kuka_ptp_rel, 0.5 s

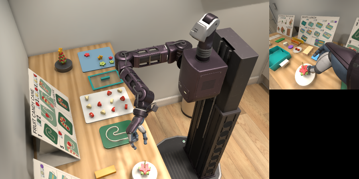R joints 91 4 -88 106 48 -58 114, 423 249 1038, -15 64 -76, 97 24 0, 22, tips 12 15 104, 12 64 105, 6 37 62, -8 33 56, -18 33 50. Torso joints 641. Base. Camera 619 842 1968, -20 -69 -70, -96 28 0

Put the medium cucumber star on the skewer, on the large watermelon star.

PTP_REL {A1 -1.24, A2 19.29, A3 0.29, A4 17.05, A5 -3.67, A6 -6.91, A7 6.20}
GRIP(22.8)
SET_torso({t1 3.7})
